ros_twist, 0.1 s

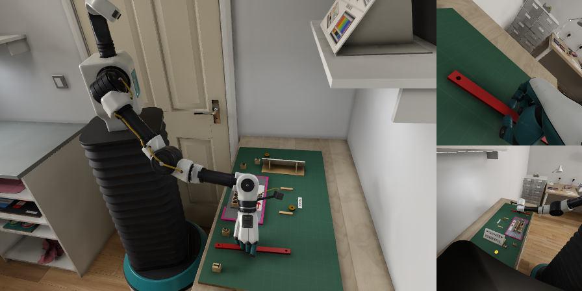R 444 -586 12, 1 0 -100, -25 -97 0, 5, tips 18 32 107, 18 60 108, 6 44 66, -10 40 59, -21 40 53. Base. Camera 332 -1161 789, 5 85 -52, 99 -11 -9

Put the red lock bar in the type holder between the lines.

twist: {linear: {x: 0.001, y: 0.006, z: 0.107}, angular: {x: 0.00, y: 0.00, z: 0.00}}
gripper: {position: 0.000}
thumb: {thumb_x: 0.000, thumb_y: 0.000, thumb_z: 0.000}
index: {index_x: 0.000, index_y: 0.000, index_z: 0.000}
middle: {middle_x: 0.000, middle_y: 0.000, middle_z: 0.000}
ring: {ring_x: 0.000, ring_y: 0.000, ring_z: 0.000}
little: {little_x: 0.000, little_y: 0.000, little_z: 0.000}
cmd_vel: {linear: {x: 0.000, y: 0.000}, angular: {z: 0.00}}
